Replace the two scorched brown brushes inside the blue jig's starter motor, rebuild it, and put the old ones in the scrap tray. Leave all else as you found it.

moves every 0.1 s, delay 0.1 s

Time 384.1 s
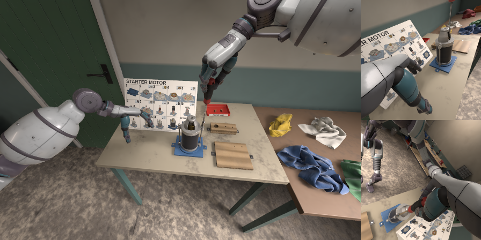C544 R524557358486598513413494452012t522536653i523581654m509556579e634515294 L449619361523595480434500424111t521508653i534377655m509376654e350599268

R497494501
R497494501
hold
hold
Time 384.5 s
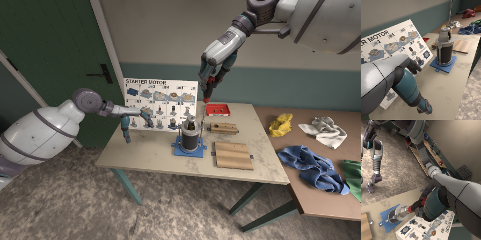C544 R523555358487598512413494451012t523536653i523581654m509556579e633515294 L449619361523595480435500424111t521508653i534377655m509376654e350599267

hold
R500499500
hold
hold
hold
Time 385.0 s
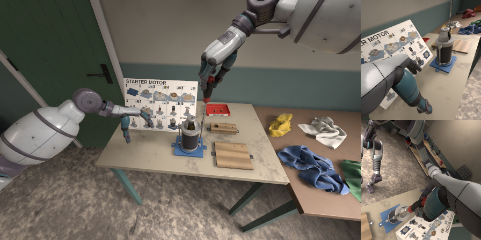C544 R523555358486598512413494451012t523536653i523581654m509556579e633515294 L449619361523595480435500424111t521508653i534377655m509376654e350599267

R500503500
R500506500501500499500
R500508500t505542482e501499499
R499508500501504500500e503497496
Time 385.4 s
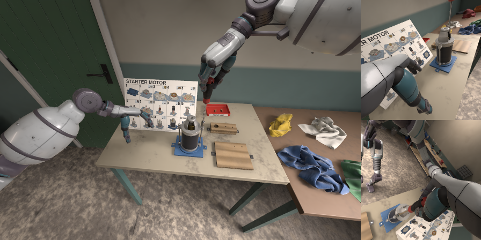C544 R523556358487598513413495451012t523536653i523581654m509556579e633515295 L449619361523595480435500424111t521508653i534377655m509376654e350599267

R499507501500520500500e512493485
R500507502500538499500e520485473
R501507502500545500500e520479469
R501507501501542501500e515475471
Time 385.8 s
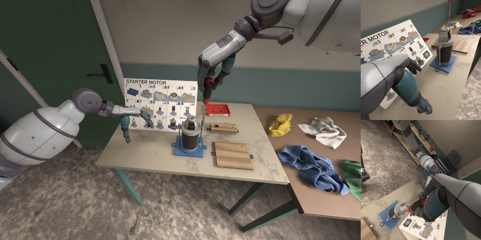C544 R523557359493598516401496484012t522536653i523581654m509556579e637511290 L449619361523595480434500424111t521508653i534377655m509376654e350599268

R501505502501538501500t505543481e509471475
R500500502501536500500e502465479
R500500501501534500500
R500500501502533500500
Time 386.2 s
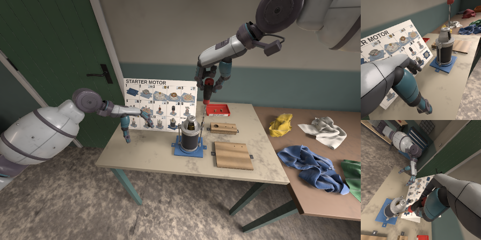C544 R523558359503599517409495541012t522536653i523581654m509556579e640496278 L449619361523595480434500424111t521508653i534377655m509376654e350599267

R500500501502533500500
R500501501501533499500e490488505
R500501502500535499500e492509517
R500501503501538499500e492521526
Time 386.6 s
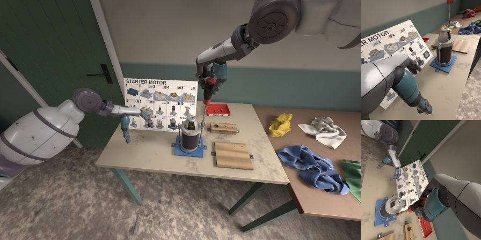C544 R523558359509598515432495573012t522536653i523581654m509556579e637489278 L449619361523595480434500424111t521508653i534377655m509376654e350599268

R501500502501541499500e481510529
R500500501501546499500
R499500501501551499500e453475532
R498500501501556498500e441468534
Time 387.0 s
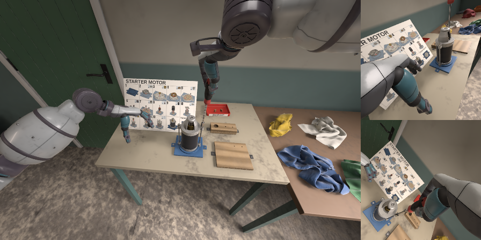C544 R524559360516599505495496600012t522536653i523581654m509556579e625490291 L449619361523595480434500424111t521508653i534377655m509376654e350599268

R499500501501559498500e434472535
R499500501500560498500e432472530
R500500501500559498500e433472523
R501500500500560498500e435472517
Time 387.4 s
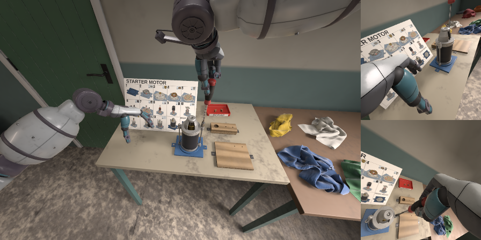C544 R524559359515599493562497578012t522536653i523581654m509556579e607482300 L449619361523595480434500424111t521508653i534377655m509376654e350599267

R500500499500561498500e437472511
R500500500500561498500e447483510
R500500500499560498500
R500501500499551499500e480508512
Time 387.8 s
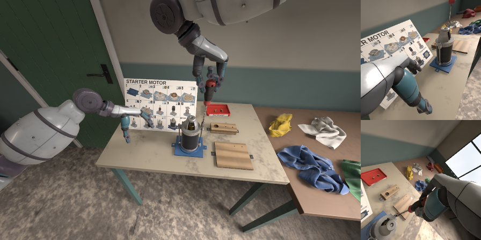C544 R524559359505599484600496506012t522536653i523581654m509556579e584472306 L449619361523595480434500424111t521508653i534377655m509376654e351598268

R501501501499540499500
R500501500499533500500
R499501499499530500500e488493499
R500501499500521500500e483483493
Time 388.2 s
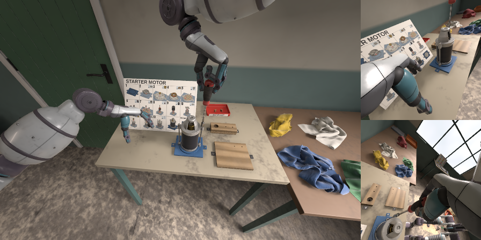C544 R523559359495598483587495451012t522536653i523581654m509556579e579475309 L449619361523595480434500424111t521508653i534377655m509376654e350599267

R499500500500510500500
R499495500
R501488500499499500500
R502486501500483500500e498489493
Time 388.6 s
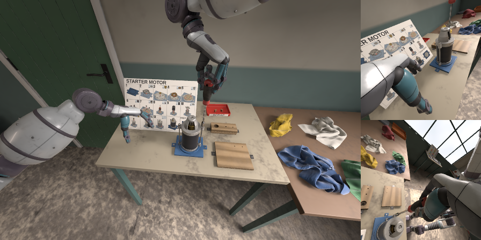C544 R523557358494598483580495440012t522536653i523581654m509556579e574470306 L449619361523595480435500424111t521508653i534377655m509376654e350599267

R501490500500460501500e501488491
R499495499500444500500e508488489
R499498499500439500500e518489486
R501499501500439500500
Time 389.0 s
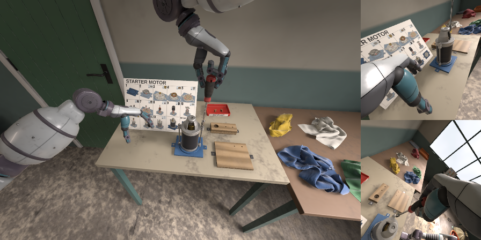C544 R523555359503598482600495492012t522536653i523581654m509556579e576467304 L449619361523595480434500424111t521508653i534377655m509376654e351599268

R502500501500439500500e537493480
R502500501501438500500e546496476
R500499499501438501500
R500500498500438501500e565512473
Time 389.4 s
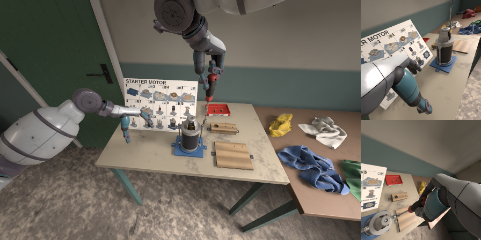C544 R524555359517598492563495577012t522536653i523581654m509556579e595464294 L449619361524595480435500424111t521508653i534377655m509376654e350599267

R500500499500439501500
R501500500500442501500e569527471
R501501499500445502500
R501500499500450502500e557536475
